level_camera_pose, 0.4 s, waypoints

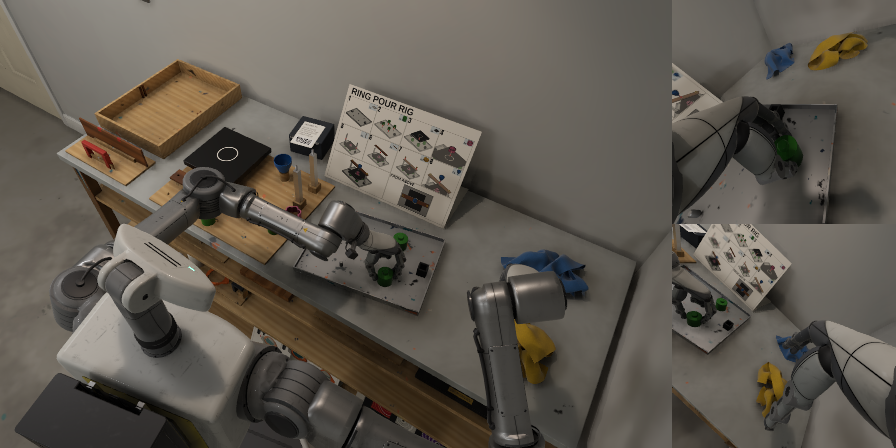R 336 878 517, 0 100 0, 35 0 93, 104, tips 9 -10 133, 26 112 135, 7 113 135, -11 43 72. L 126 1107 746, 7 97 -21, -97 2 -26, 35, tips 14 -25 134, 26 -75 136, 6 -76 135, -11 -47 60. Base. Camera 2002, 0 77 64, 100 0 0
R584720379500600500535500593104t500500500i500500500m500500500r500500500 L532777436507597479403502474035t500500500i500500500m500500500r500500500 B500500500

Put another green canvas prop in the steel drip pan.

L531777436507597479404502474040t499504500i500495500m500496500r500501500
